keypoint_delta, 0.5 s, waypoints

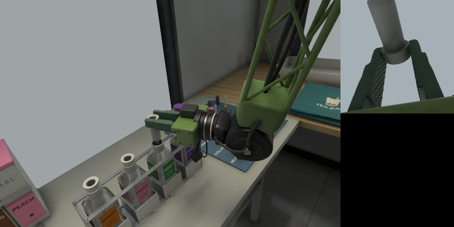R -85 255 441, -91 0 43, -43 0 -91, 32. Base. Camera 500, -6 49 87, 99 13 0

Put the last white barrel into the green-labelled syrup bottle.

R500560501497501494502501504 B500500500
